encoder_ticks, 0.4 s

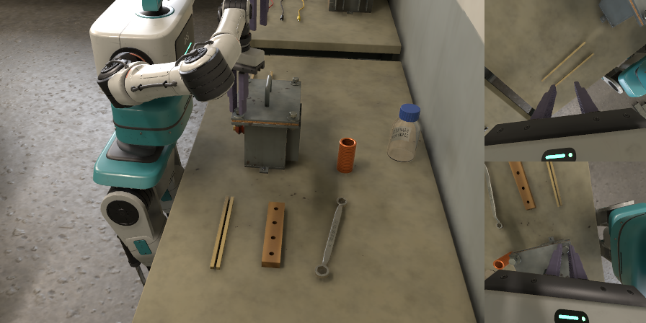R joints 117 35 -88 125 -63 92 -158, 301 -106 1092, 1 -1 -100, -93 37 -1, 16. L joints 146 82 -112 121 -65 114 11, 300 375 1134, 0 -1 -100, -52 -85 1, 47. Torso joints 391. Base. Camera 476 -1282 1784, -11 80 -59, 99 14 0
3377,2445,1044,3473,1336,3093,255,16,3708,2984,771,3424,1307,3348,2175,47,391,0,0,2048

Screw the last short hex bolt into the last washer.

3383,2448,1037,3477,1339,3081,330,0,3708,2985,772,3424,1307,3349,2174,47,391,0,0,2048
